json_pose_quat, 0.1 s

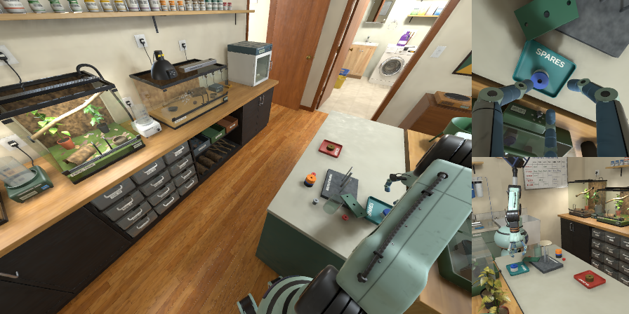R 107 -635 130, -1 1 -100, 43 -90 -1, 62, tips 0 -39 146, 34 20 146, -34 20 146. Base. Camera 47 177 739, 66 -29 -69, -41 -91 0
{"arm": {"position": [0.107, -0.635, 0.130], "rotation": [0.005, -0.975, -0.222, 0.002], "gripper": 0.062, "thumb": [0.000, -0.039, 0.146], "index": [0.034, 0.020, 0.146], "middle": [-0.034, 0.020, 0.146]}, "base": [0.000, 0.000, 0.000]}

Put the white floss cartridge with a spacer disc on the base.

{"arm": {"position": [0.080, -0.630, 0.098], "rotation": [0.005, -0.933, -0.359, 0.002], "gripper": 0.063}}
